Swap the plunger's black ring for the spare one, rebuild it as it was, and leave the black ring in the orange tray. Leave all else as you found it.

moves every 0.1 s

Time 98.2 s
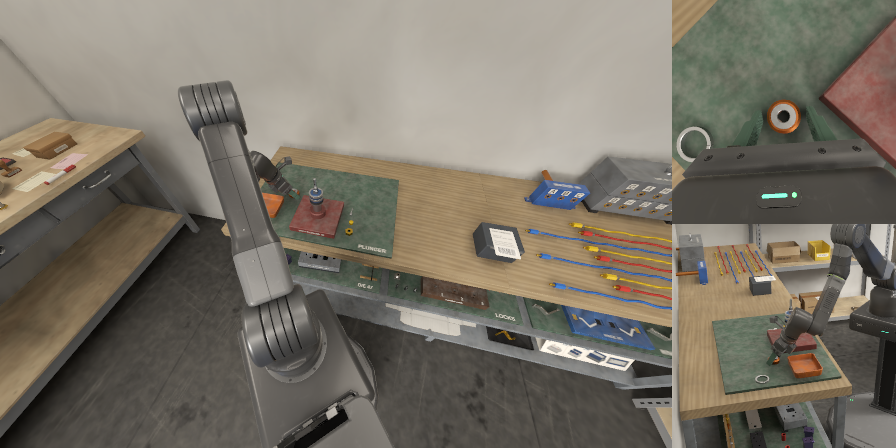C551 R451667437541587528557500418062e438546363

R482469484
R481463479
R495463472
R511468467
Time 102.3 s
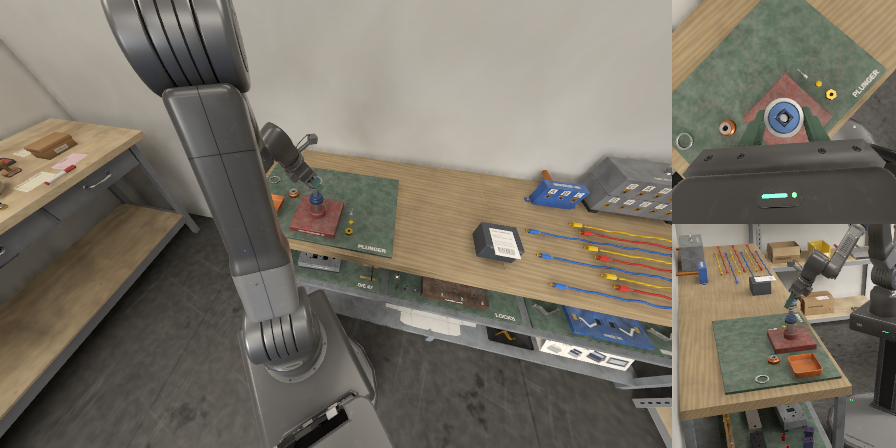C551 R480623404541587528557500418051e462509321

R499451504
R498467517
R496487530
R495512535
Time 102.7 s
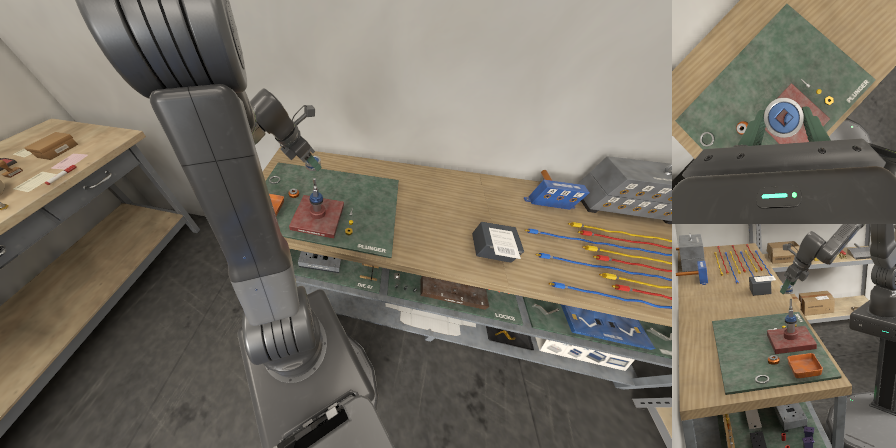C551 R479609411541587528557500418051e462508319

R495530534
R496541530
R496545527
R496546526
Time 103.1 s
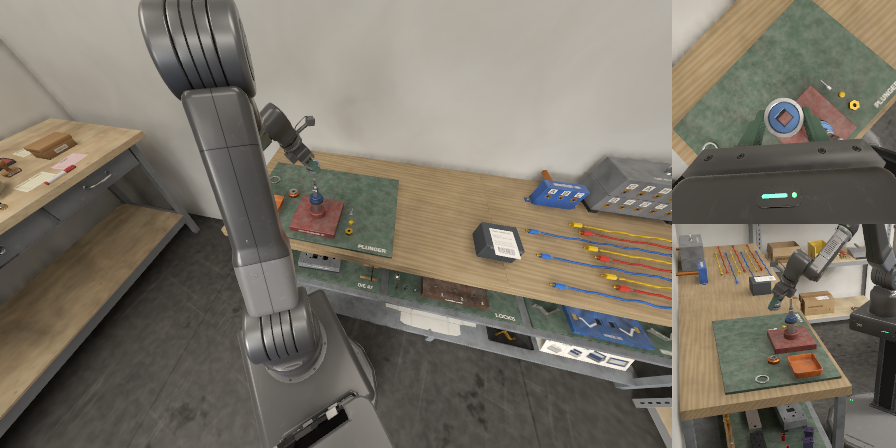C551 R478623423541587528557499418051e458517337

R496546525
R496546525
R496546525
R496546524
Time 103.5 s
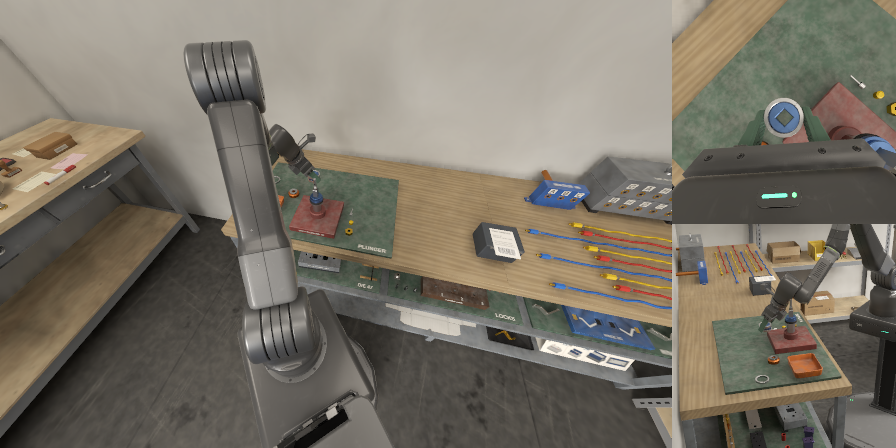C551 R476646437541587528557499418051e455531355

R497546523
R497542516
R498535508
R499522503
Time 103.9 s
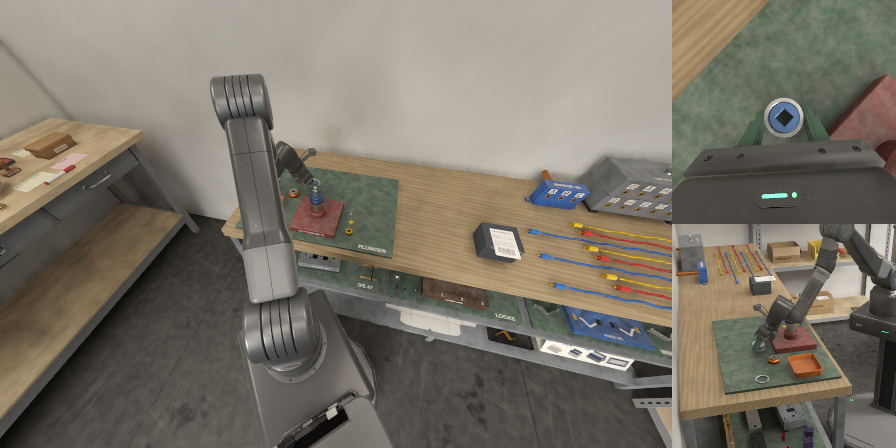C551 R475665444541587528557500418051e453545367

R499512500
hold
R500500498
hold
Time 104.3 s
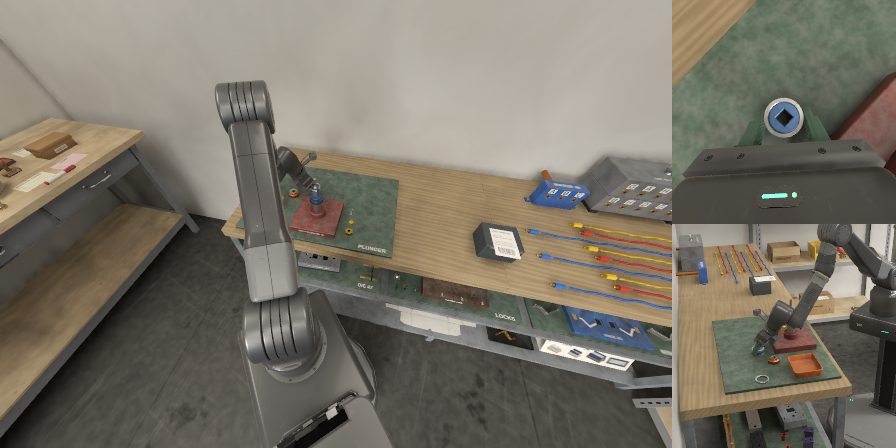C551 R475668445541587528557500418051e453548369

hold
hold
R500499499500500500514
hold
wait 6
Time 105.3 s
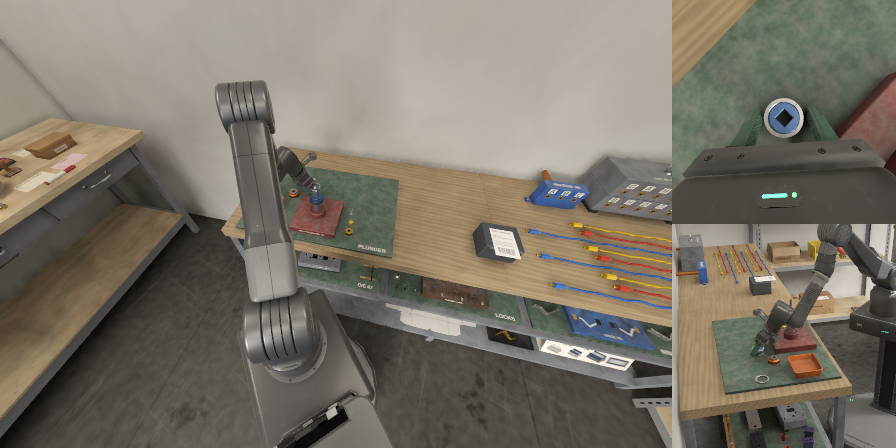C551 R475668445541587528557500418065e453548369

R492492494500500500497
R483484488
R474474481
R471469475
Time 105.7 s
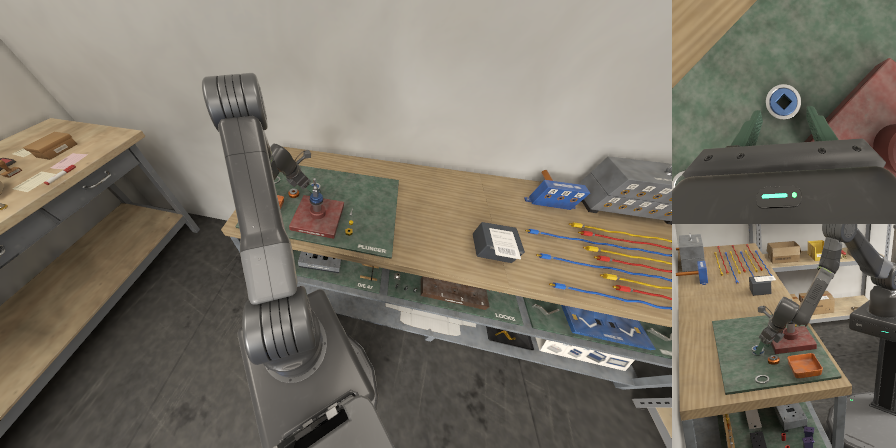C551 R468662440541587528557500418062e449542364

R475466470
R483466465
R494467460
R502469457
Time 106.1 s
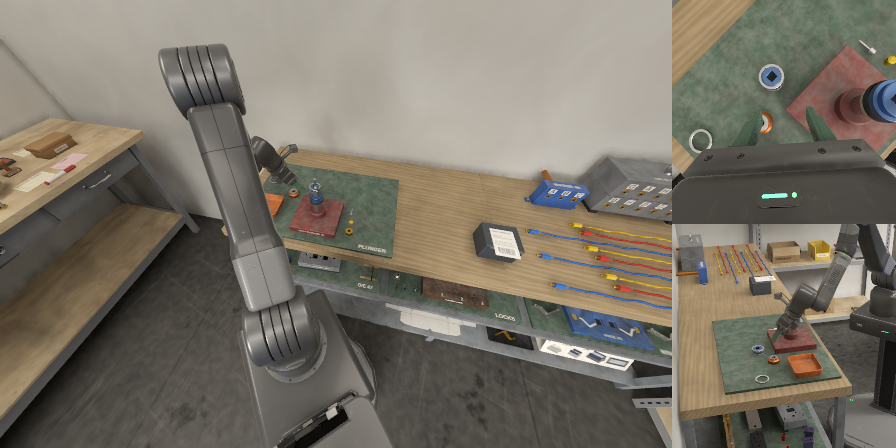C551 R461647426541587529557500418062e447528349

R506469456
R507469456
R506470456
R507471457
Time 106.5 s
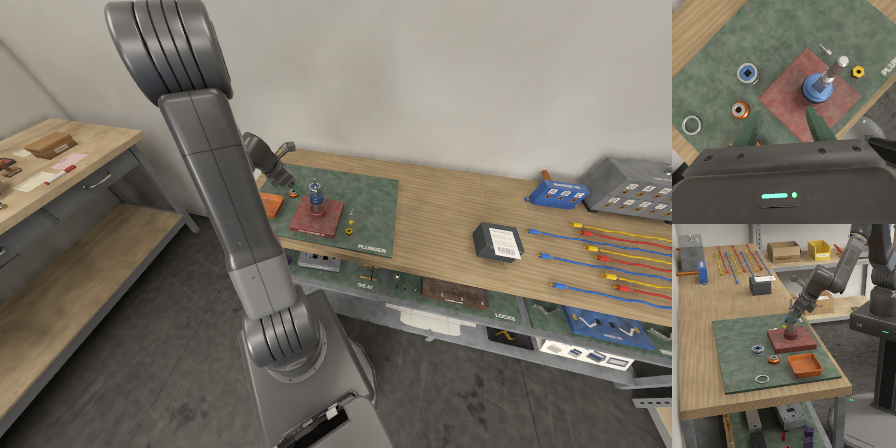C551 R463634407541587529557500418062e452515331

R510476465
R515483476
R525496496
R533507513
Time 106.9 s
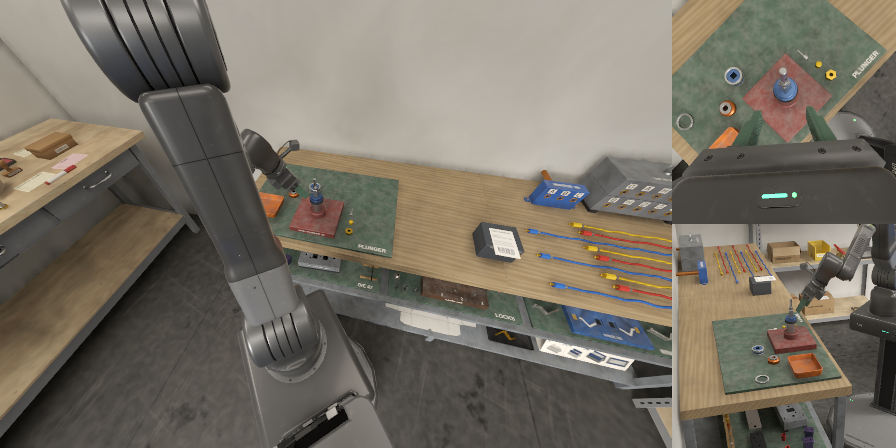C551 R470627397541587529557500418062e457509321

R531511519
R524508515
R513504507
R504500502
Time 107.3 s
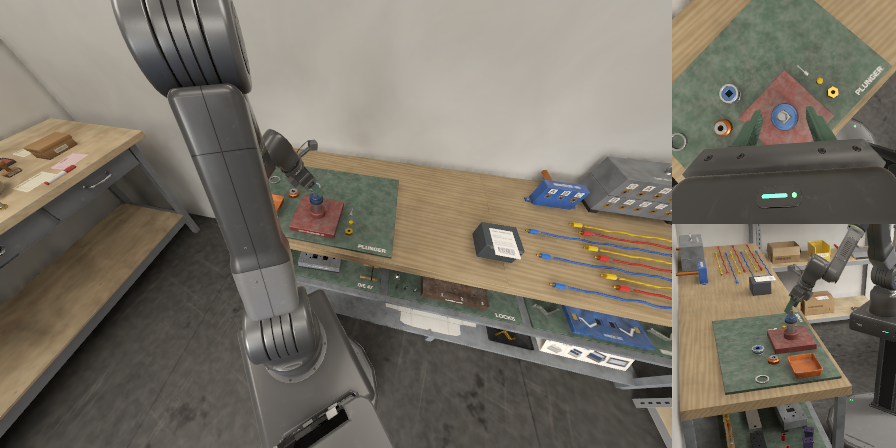C551 R480631403541587528557500418062e460511327

R499499500501500500500
hold
hold
R500506499
